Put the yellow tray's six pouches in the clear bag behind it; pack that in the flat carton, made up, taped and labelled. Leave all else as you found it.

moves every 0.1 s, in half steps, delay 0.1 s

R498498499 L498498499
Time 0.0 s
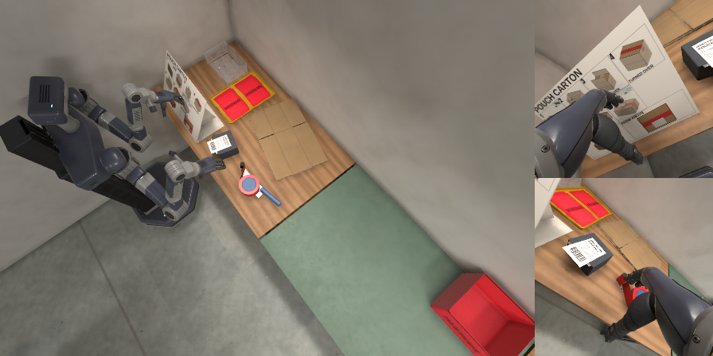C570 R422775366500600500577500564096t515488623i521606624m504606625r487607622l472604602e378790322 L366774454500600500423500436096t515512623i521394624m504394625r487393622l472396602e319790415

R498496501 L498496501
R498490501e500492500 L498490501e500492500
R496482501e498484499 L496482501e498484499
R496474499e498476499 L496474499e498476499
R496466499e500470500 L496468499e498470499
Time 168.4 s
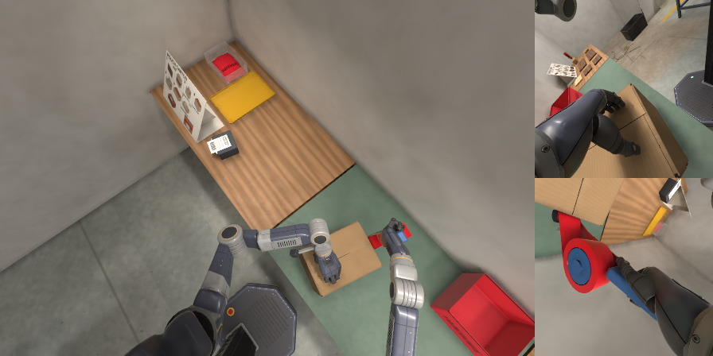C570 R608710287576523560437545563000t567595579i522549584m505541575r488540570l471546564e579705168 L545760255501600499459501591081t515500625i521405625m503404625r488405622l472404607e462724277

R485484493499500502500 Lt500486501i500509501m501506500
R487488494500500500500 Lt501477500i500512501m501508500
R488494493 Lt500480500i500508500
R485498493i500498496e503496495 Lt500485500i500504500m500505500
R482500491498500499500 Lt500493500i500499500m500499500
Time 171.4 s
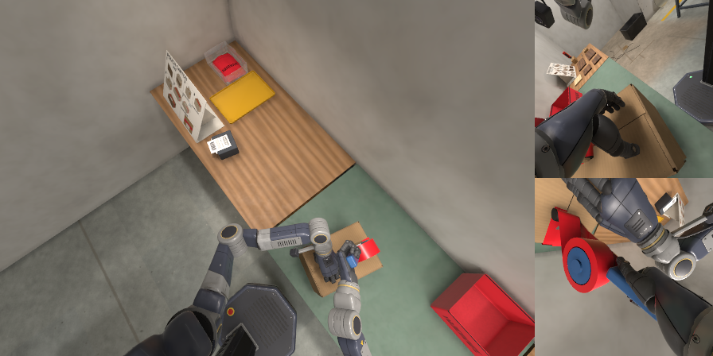C570 R571705271578504562445550567000t567595578i522548583m505540574r488540570l471546564e576719161 L544757257500600500459500591080t515501624i521405625m504405625r488404622l472404607e462723277

R485506491502500497500 L471474581500494500500
R471506487503500495500i500498495 L475484593500488500500e481474519
R454506479503500492500 L487492598500482500500l501501501
R439508469504500490500 L501498597500480500500
R423510461506500490500 L521498591500478500500
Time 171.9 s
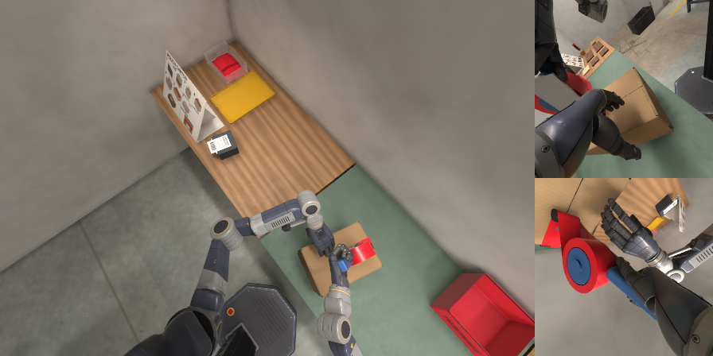C570 R564706267578497562448552568000t567595579i522548583m505540574r488540570l471546564e574721160 L539752282500600500450501586090t515506624i521401625m504401625r488400622l472401605e458717282

R409512458507502488500 L541498577502478501500l500499499
R400514452507502485500 L560498551502478501500
R395516449507500485500e463526522 L571500525502478501500e562468498
R397518450507500485500e461522525 L574500491503480499500
R404518454506500487500e459520529 L571498462503482499500
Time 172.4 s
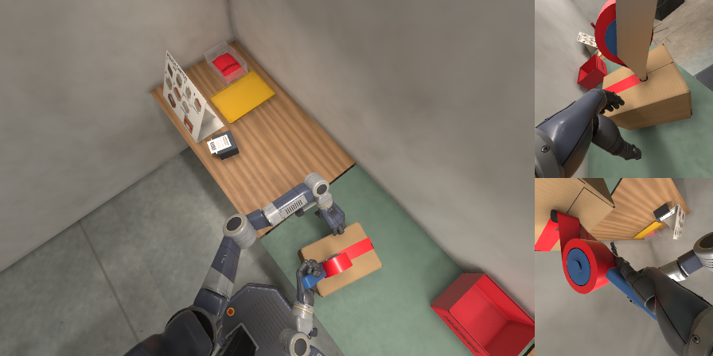C570 R538707256577480561456554572000t567595579i522548583m505540574r488540569l471546564e566729164 L553752297500600499433500574090t515506624i521401625m504401625r488400622l473404606e470708283

R418516461505500492500e463516526 L558502437503484499500
R437514468503500495500 L542510420501488498500
R457512478502502497500 L531516411501494498500
R472510485 L524520412500496500500
R483506489499500502500 L516524421
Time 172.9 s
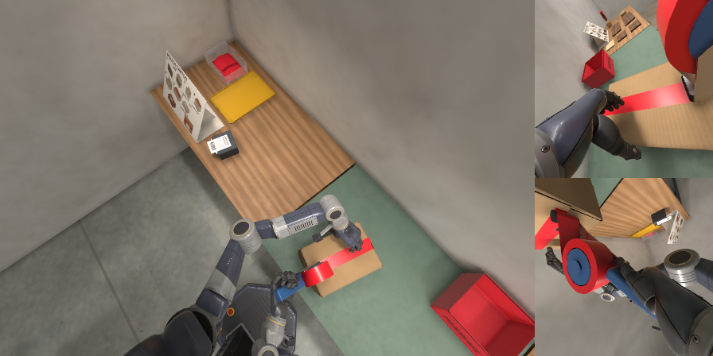C570 R521710248574469559463555575000t567595579i522548583m505540574r488540569l471546564e557733171 L566755278500600500425500566090t515506624i521401625m504401625r488400622l473404606e475712280

R488506493 L511530434
R490506494 L507532458e501516491
R486506492500500504500 L503532480
R472510485500500500500 L498522496
R458516481502500497500 Lm500497501
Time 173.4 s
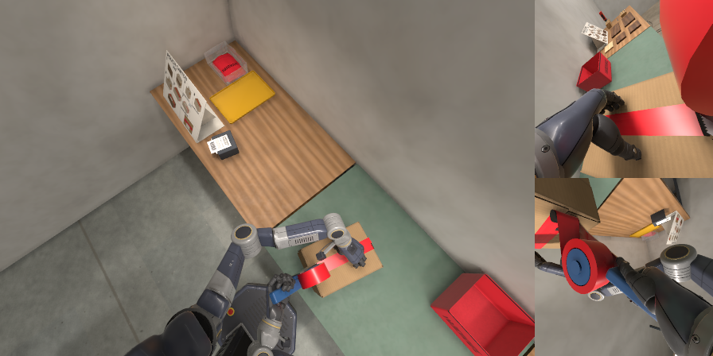C570 R517710246573466559464555576000t568595579i522548583m505540574r488540569l471546564e555733172 L569761266501600500424501565090t514507624i521401625m504403624r488400622l473404606e475718277

R454520479503500495500
R454520479503500492500m500501494 Lt501499501m500496502
R459516482501500494500
R469512485501500498500 Lt502499500m500495502
R485500491503500499500r500500496l500500498 Lt502499500
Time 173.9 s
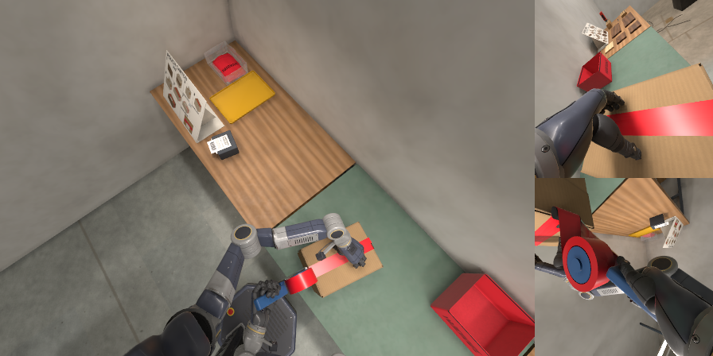C570 R505714241570458558469555577000t568596577i522548582m505540574r488540569l471546564e548735176 L569761266502600499424502565089t514506625i521401625m504403625r488400622l473404606e475718276

Lm500495502
L497520498m500495501
Lm500494501
R501498498501500498500 Lt501499500
hold
R497504493502500497500 Lm499494501
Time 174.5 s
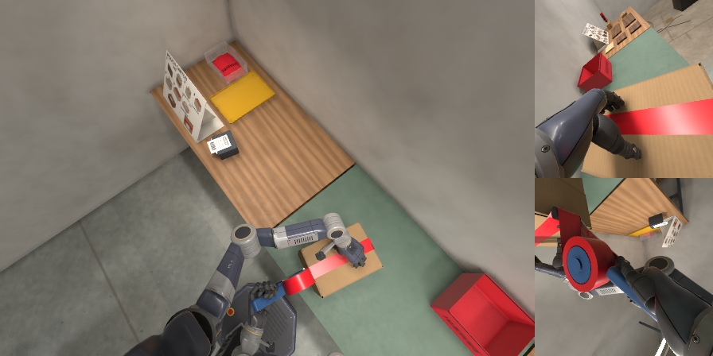C570 R504714240570458558469555578000t568596577i522548582m505540574r488540569l471546564e546736176 L569761266502600499424502565089t515505625i521401625m505402625r488400622l473404606e475718276

R491514488504498493500
R491518488 Lt501500500
R503516495502500497500 Lm499494500
R514510504
R524504510 Lt501501500
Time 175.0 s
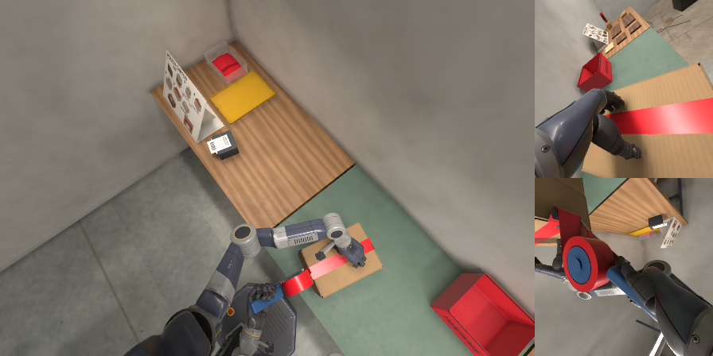C570 R502718239568454557470554579000t568596577i522548582m505540574r488540569l471546564e547737175 L569760266502600499424502565089t515505624i521401625m504401626r488400622l473404606e475718276

R527500510
R520498505
R516498505r500501496
Lt502502499m499494500
hold
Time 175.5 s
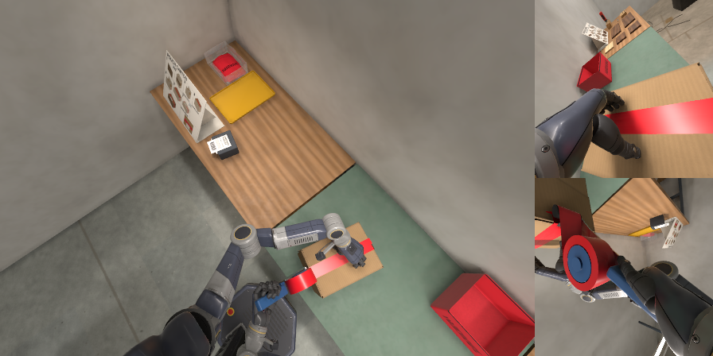C570 R507719241569456558469554578000t568597576i522548581m505540574r488540569l471546564e550736173 L569761266502600500424501565089t515504625i521401625m504401625r488400622l473404606e475718276

Lt502503500
hold
R506500501
R506504501
R508510503e512492500
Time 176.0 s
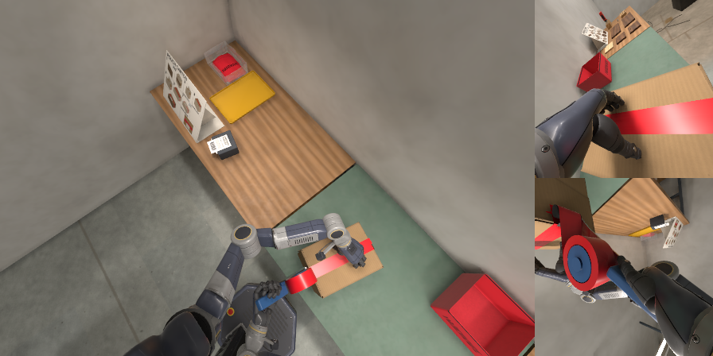C570 R507719241569457558468554578000t568597576i522548581m505540574r489540569l471546564e550736173 L569761266502600500424501566090t515505625i521401625m504400625r488400622l473403606e475718276

R512518503503500495500e515492495
R516522505502500497500e515496491 Lm500495501
R516520505502500497500e515498491 Lt502503499
R517510506501500498500e516496493
R521500508501498498500
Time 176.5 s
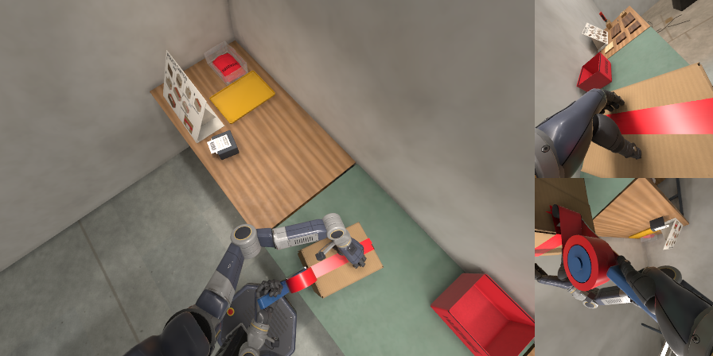C570 R508724241570459558467554578000t568597576i522548581m505540574r489540569l471546564e551737171 L569761266502600500424502565090t515505625i521401625m504400625r488400622l473403606e475718276

R527492510499500502500
R535484515495500508500
R541480518495500511500
R538482514496500510500
R532486513496500507500
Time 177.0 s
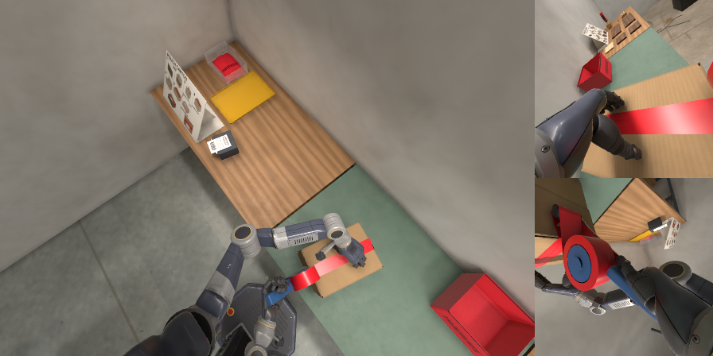C570 R515723244575472560460553575000t568597576i522548581m505540574r489540569l471546564e555736168 L569761266502600499424502565090t515506624i521401625m504400625r488400622l473403606e475718276

R529488511498498503500 Lt501502499
R519492507501498498500
R512494503503500495500
Lt501502500m499496501l499497499
hold
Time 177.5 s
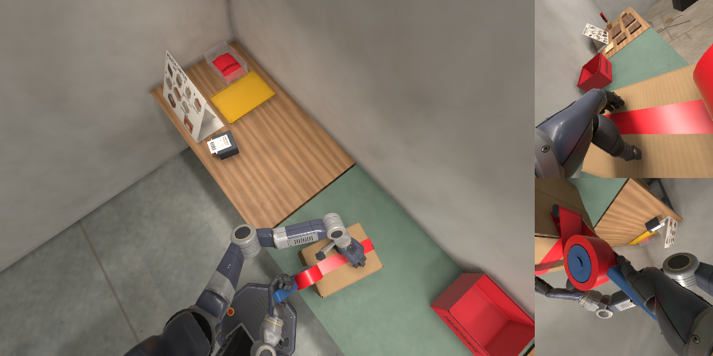C570 R519722246577481561455553572000t568597576i522548581m505540574r489540569l471546564e557735167 L569761266502600499424502565091t515506624i521401625m504400625r488400622l473403606e475718276

hold
R501504498502500497500
R492508495499500502500
R479492489498500503500 Lt501501500m499496500
R472466485499498502500 L494514501t501505499i500496500m499492500r500496500l500497499
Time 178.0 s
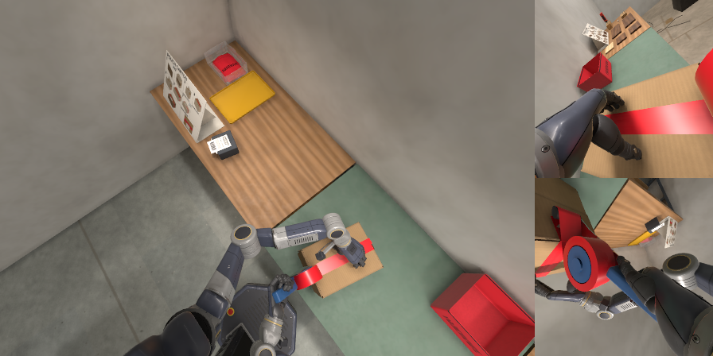C570 R518723246577483561455553572000t568596577i522548581m505540574r489540569l471546564e556736167 L569761266502600499424502565091t516507624i521401625m504401625r488400622l472400605e475718276

R490432494497498505500 L491482511502498504500t500513496i500489497m498482497r500489498l501495497
R515404507495500511500e492466554 L486450527502498501500t500514495m499481496
R526396511494500513500e499454558 L478440555502496497500t499507497m500492497l500496497
R530400512493500515500e503450552 L464454581501492494500t499500499m501503500l499496498
R547418520493500515500 L458464591500490493500m501506501l499496498
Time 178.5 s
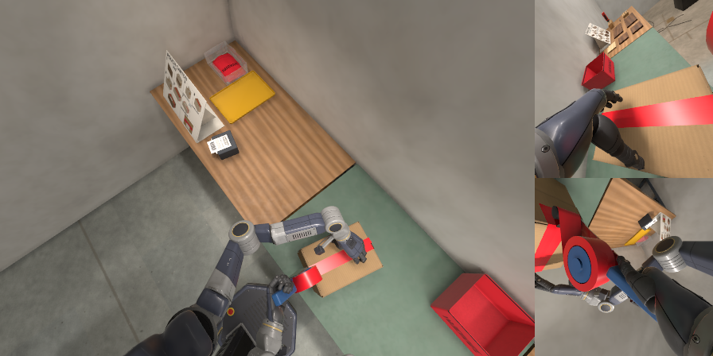C570 R519704246578493562450551569000t568596577i522548581m505540574r489540569l471546564e552730179 L566753273502600500423502564096t516519620i521391622m503383622r488390620l473397603e472715279

R568438528496500514500 L458468594500492493500t500498501
R585456534496500514500 L462470592501492494500m500502500l499496497e480476518
R594464537493500515500 L465468591501492494500e482472517
R593470536493500515500 L462466587500492493500l500498499e484474514
R582476532495502516500 L457462581501490491500t500501499i500499499m500499499r500499499l500498499e483476513
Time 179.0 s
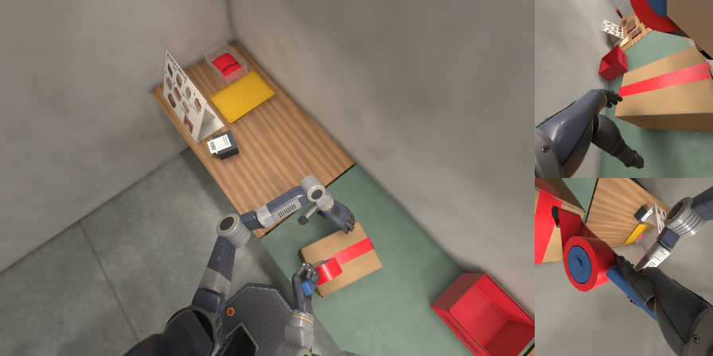C570 R538689255578509562442548566000t568596577i522547581m505540574r489540569l471546564e559722181 L556744300509600501418507557096t515517621i521390622m504389623r488389620l472392600e464710284

R557490519495508520500 L447456566502488489500m500499500e468484511
R531504507496516526500 L440448548501486487500t500503498i500497498m500497499r500497498l500498498
R513508501496526533500 L433442532501484484500m500498499
R508510498497532538500 L428436517501482484500t500504498i500496498m500497498r500496498l500497497
R505512496496534540500 L426432509502480482500l500496497
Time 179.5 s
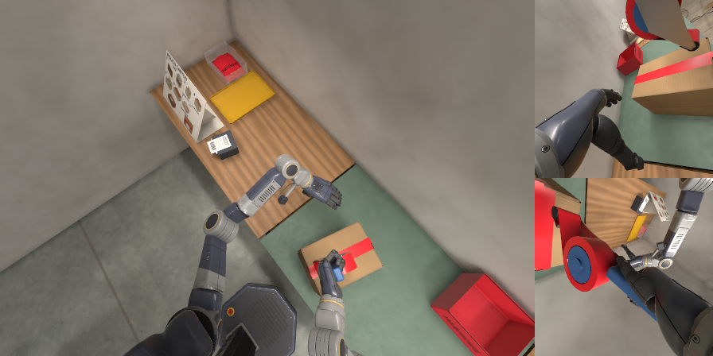C570 R553688261580530551441537571000t568596577i522547581m505540574r489540569l471546564e561718182 L542731318521598503414517547096t515519619i521388620m504387622r488387618l472391599e452708286

R503516495496536540500 L425432503500478481500t500503498i500496497m500496497r500496497l500496497
R501518494498536541500 L426430501500480481500t498502498i500497498l500496497e432512484
R501522491498534541500 L425430500499480483500t500502499i500497498m500497498r500497498l499496496e437506484
R499524490496534540500i500499496 L423428502499480483500t500503498i500497498m500497498r500497498l499496496e443508481
R501524491495534542500 L431434502501482484500i500498499r500498499e453508480
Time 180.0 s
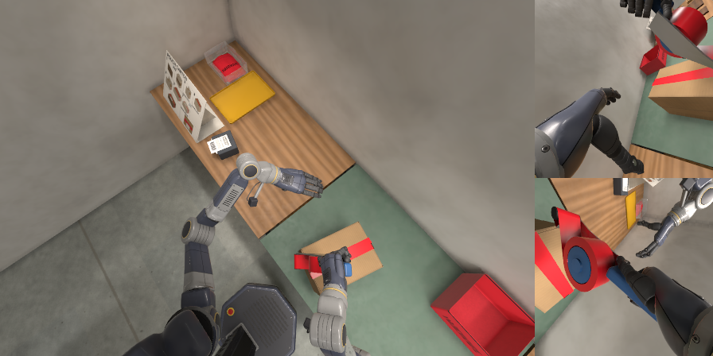C570 R554695259575562524457519588000t568596577i522547581m505540574r489540569l471546564e554717189 L521712320537592509410533529096t514523617i521383617m504383619r488382615l472387596e432713282

R501522491497534543500 L458460500500490488500
R502524489497534543500 L488488497
R505526489495536542500 L500500496500500500500
R504526490496536540500
R502526489498534541500 L500498496
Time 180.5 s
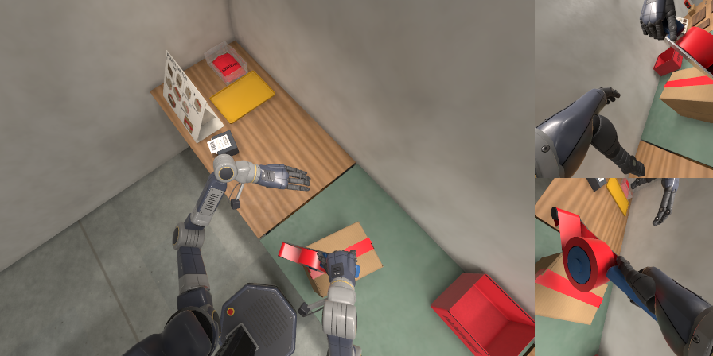C570 R554704256549587499483510598000t568596577i522547581m505540574r489540569l471546564e549718191 L512703321544589512411541521096t515525616i521381616m504380617r488380614l472387596e425714279

R501526487497534543500
R501526487497534543500
R503526488498534541500
R505528489498534541500
R506528487497534543500
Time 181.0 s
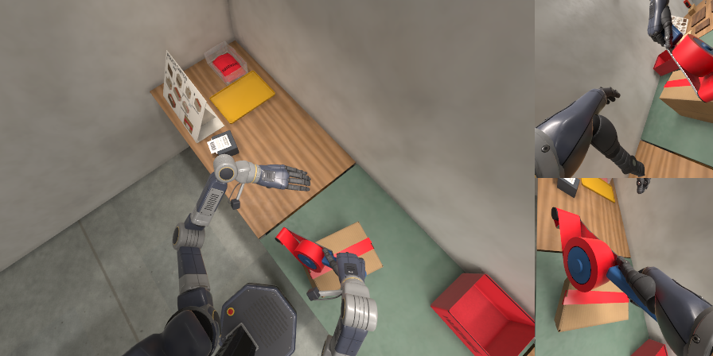C570 R553713254509599486512513598000t568596577i522547581m505540574r488540569l471546564e545721191 L512703321544589512411541521096t515525616i521381616m504380617r488380614l472387596e425714279

R504528486497534543500
R504530486498534541500
R504530486498534541500
R505530484498534541500
R503530483498534541500
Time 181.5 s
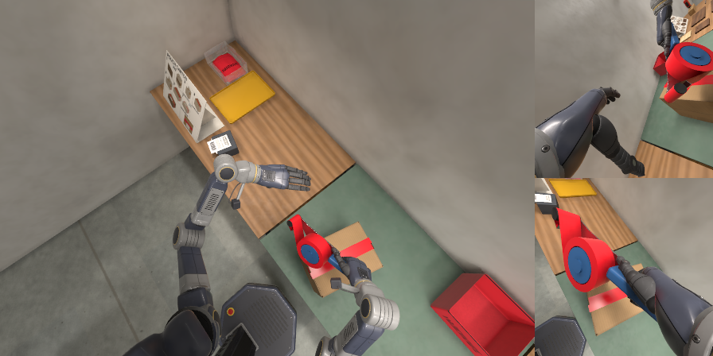C570 R553722251466593487537526589000t568596578i522547582m505540574r488540569l471546564e542727189 L512703321544589512411541521096t515525616i521381616m504380617r488380614l472387596e425714279

R502528485500532538500
R502516489500520523500
hold
R499496497
hold
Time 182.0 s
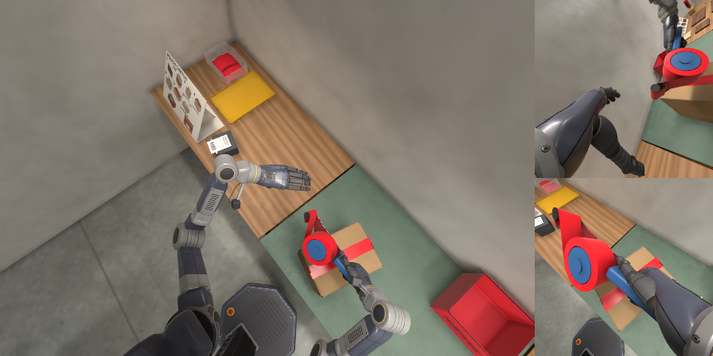C570 R552728249441581495548539579000t568596577i522547582m505540574r488540569l471546564e539731186 L512703321544589512411541521096t515525616i521381616m504380617r488380614l472387596e425714279

R499496497504500500500
hold
L501496494
hold
hold
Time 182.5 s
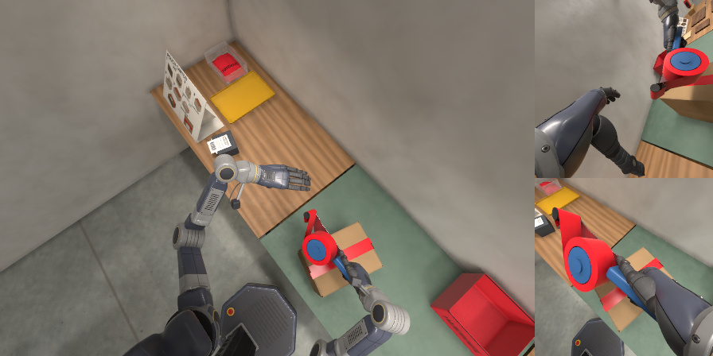C570 R552728249442581496548538579000t568596577i522547582m505540574r488540569l471546564e539731186 L512703321544589512411541521096t515525616i521381616m504380617r488380614l472387596e425714279

hold
R502512489501514517500
R502526485501526533500
R503518488500520526500
R501502494
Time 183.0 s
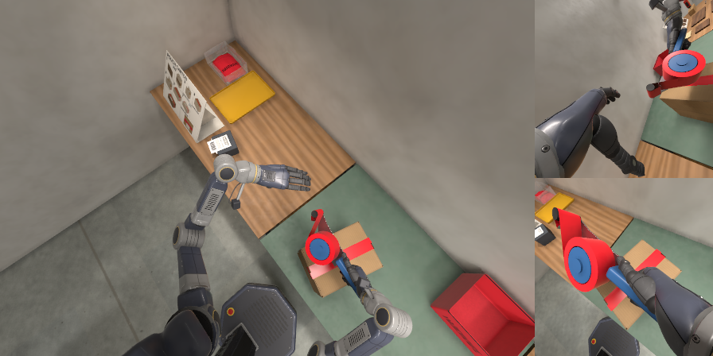C570 R552731248431572503551546573000t568596577i522547582m505540574r488540569l471546564e537734184 L512703321544589512411541521096t515525616i521381616m504380617r488380614l472387596e425714279

hold
hold
hold
hold
L520504453499488494500
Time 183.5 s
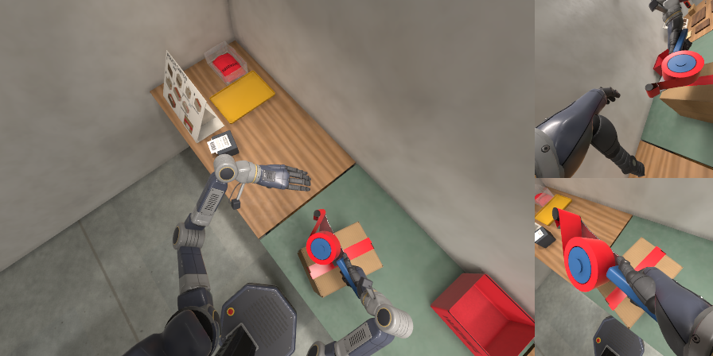C570 R552731248430571503551547572000t568596577i522547582m505540574r488540569l471546564e537734183 L512703321544589512411541521096t515525616i521381616m504380617r488380614l472387596e425714279

L540508412497476486500
L544510395496472483500e491568450
L540510393498472485500t500504498i500497498m500497498r500497498l500496497e495562447
L536512393497476486500e506558449
R499498497 L530514394497482489500t500504497i500497497m500497497r500497497l499494495e513554452
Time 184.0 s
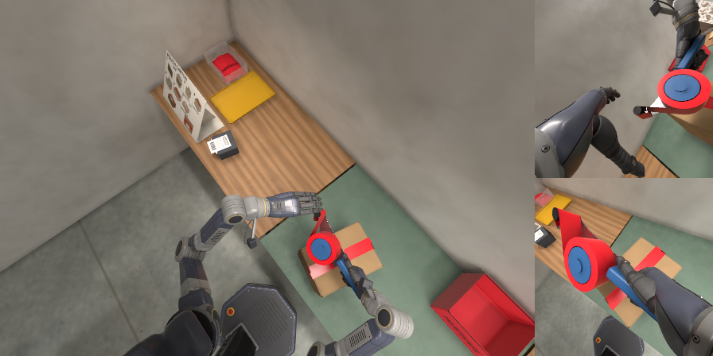C570 R552731248430571503551547572000t568596577i522547582m505540574r488540569l471546564e537734183 L522705298550584521414552500096t515527615i521380615m504379616r488379613l472385594e424728269

L528518395499484490500t500504497i500497497m500497497r500497497l499495495e522554450
L528518395499484490500i500496497m500497497r500496497l499496495e532554445
L528520402498484492500t500503497i500496497m500496497r500496496l499496495e540554440
L525524419498484492500i500497497e540552431
L524528454t500502498e529538438
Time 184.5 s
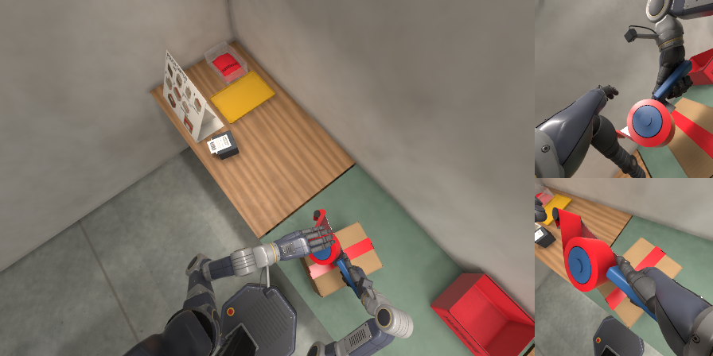C570 R552731248430571503551547572000t568596577i522547582m505540574r488540569l471546564e537734183 L530711271554579527421559485096t515532610i521374611m504374612r487373608l471380589e431744253

L523532486i500499499l499497497e516522456
L523538505e508514465
L522540514e505514470
L524540515e505510473
L524536510e506508478
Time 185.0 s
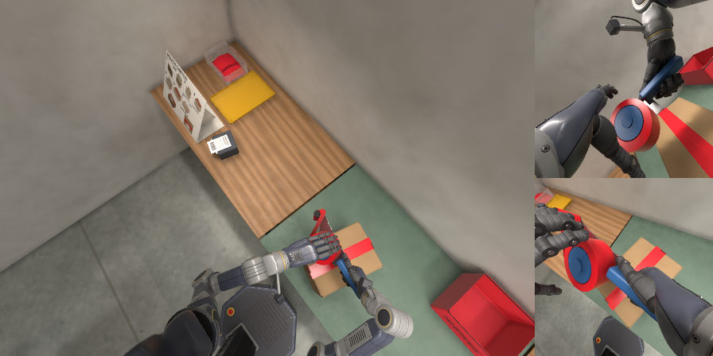C570 R552731248430571503551547572000t568596577i522547582m505540574r488540569l471546564e537734183 L537721270555579529422560483096t515534609i521373610m504373611r487373607l470377586e435751239

L514522504e503504488
Le499502497
hold
Lt500497503i500504504m500504504r500503503l501504504
Lt500494504i500505504m500505504r500504504l502505505
Li500506504m500505504
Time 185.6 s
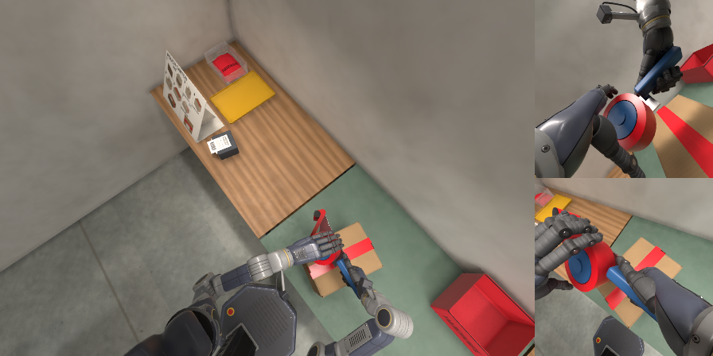C570 R552731248430571503551547572000t568596577i522547582m505540574r488540569l471546564e537734183 L540725271555579529422560484096t515533610i521374610m504374612r487373607l470378587e436752236

Li500507505m500506504r500504504l501502503
Lt500499501m500505504r500505504l500502503
Lm500505504r500505504l500503503
Lt500504498i500505503m500505503r500506504l500505504
Lt500505497i500505504m500506504r500506504l500505504
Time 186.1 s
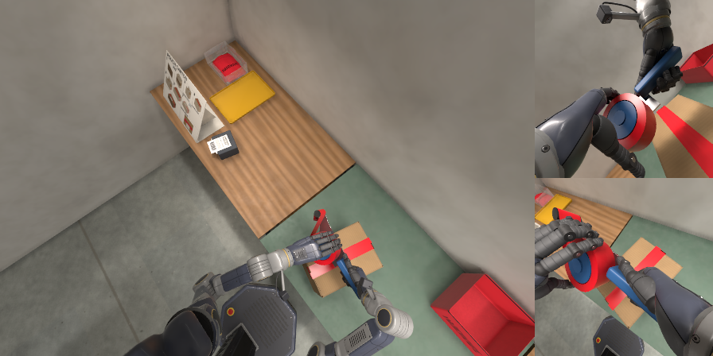C570 R552731248430571503551547572000t568596577i522547582m505540574r488540569l471546564e537734183 L540725271555579529422560484096t515528614i521382617m504382619r488380614l472384593e436752236

Lt500504497i500505503m500505503r500506504l500504504
Li500500499m500505503r500506503l500506504
Lm500506503r500506503
Lm500505503r500506503l500506504
Lm500502501l500505503
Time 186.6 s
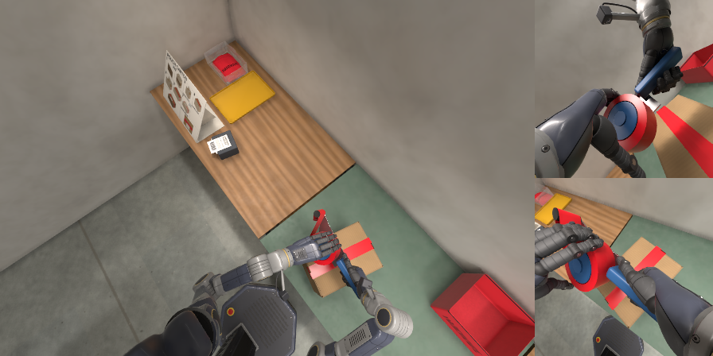C570 R552731248430571503551548572000t567596577i522547582m505540574r488540569l471546564e537734183 L540725271555579529422560484096t515532611i521385618m504390624r488389619l472394601e436752236

Lt500492505i500504502m500503500r500501501l500499499
Lt500480510i500511504m500507500
Lt501467514i500519506m500512501
R501496498504502500500 Lt502466510i499519505m500512501l499496498
Lt502471505i499519505m500516501r500501500l499498499
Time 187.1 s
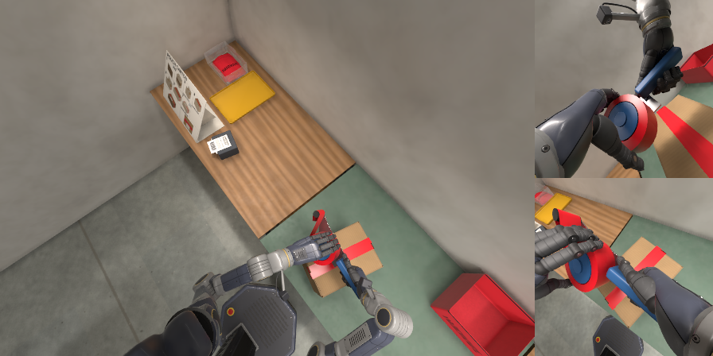C570 R552732248430571502551548572000t567596578i522547582m505540574r488540569l471546563e537734183 L540725271555579529422560484096t515514621i521392621m504395624r488392621l473398604e436752236

Lt502466502i499524507m501519501r500508500l499503502
Lt502466502i499526507r500509500l500505503
hold
Li499528506
Lr500507501
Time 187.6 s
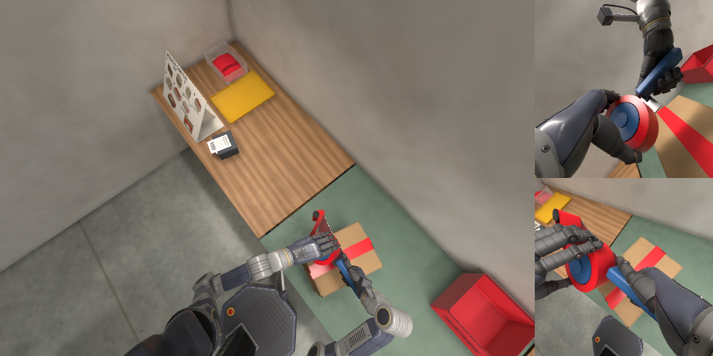C570 R552732248430571502551548572000t567596578i522547582m505540574r488540569l471546563e537734183 L540725271555578529422561484096t515510623i521391622m504396625r487400621l472401605e436752236

R499496497502500501500
hold
hold
hold
R498500496503500499500t498499502l500500499
Ri500500497m500502499r500502500l500500501
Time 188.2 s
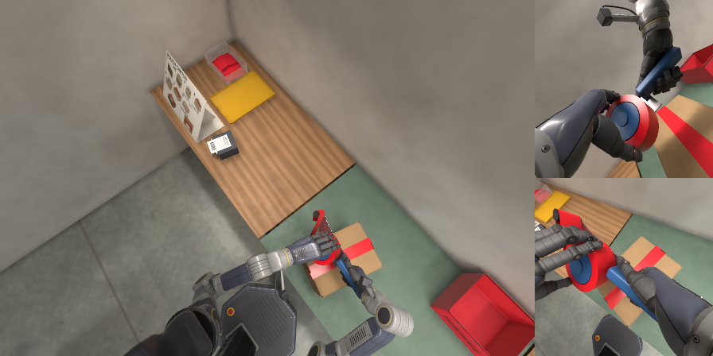C570 R552732248430571501551548571000t567596578i522547582m505540574r488540569l471546563e537734184 L539725271555579528422560484096t516509623i522390622m504395625r487401622l472401605e436752236

R497498498t497500502i500505502m500509509r500506508l500502507
Ri500509505m500515516r500512514l500504510
Rm500517516r499514515
Rt498500502i500507503m500512511r499510511l500504506
Ri500507502m500507505l500502503 Lt499466501i498530506m501520500r502506501
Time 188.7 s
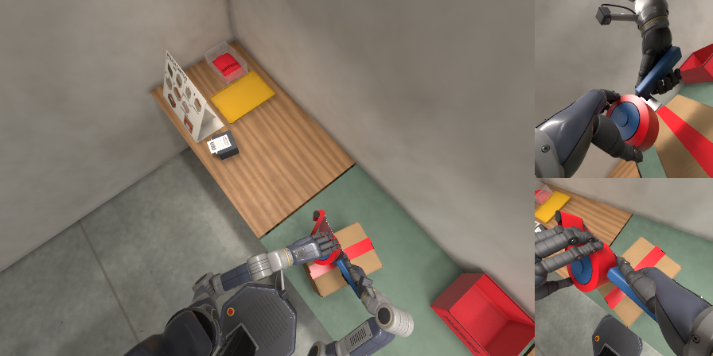C570 R552731248430571502550548572000t565596579i522554587m505553589r489550582l471549573e537734184 L540725271555579528422560484096t516510623i522390622m504395625r487401622l472401605e436752236

Ri500507501
Rt500499501i501509504m500505505r500505506l500503505
Ri503529515m500519515r499519516l498513513
Ri503532515
Rt501498501i504528510m500515509r499514509
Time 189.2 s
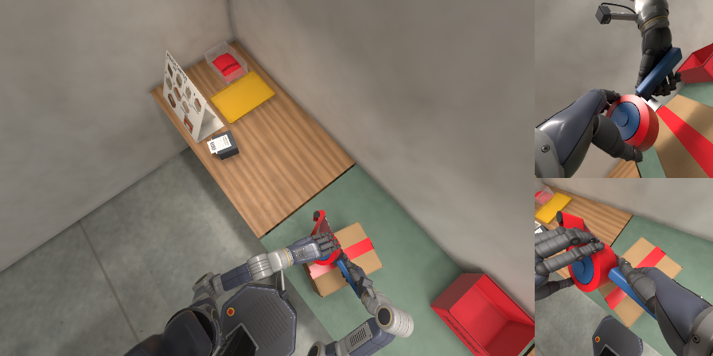C570 R552731248430571502550548572000t563597579i522568596m505565600r488560594l471554581e537734184 L540726271555579528422560484096t516510623i522390622m504395625r487401622l472401605e436752236

Ri500502502m500510505r499509504l499508504
Ri498491499m500506503
Rt501499501i498488499
R509486494502502501500t500500501
R523468493e544486494
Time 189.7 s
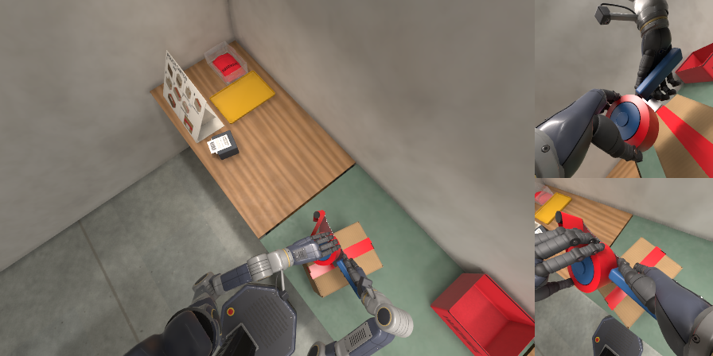C570 R552732248430571502551548572000t563596580i523583605m505584611r487578605l468568591e537734184 L540725271554579528421560484096t516510623i522390622m504395625r487401622l472401605e436752236

R546462502t501500500e563472497 Lt497467501i496530506r503506501
R564464514
R571464523
R571464523
R571464523
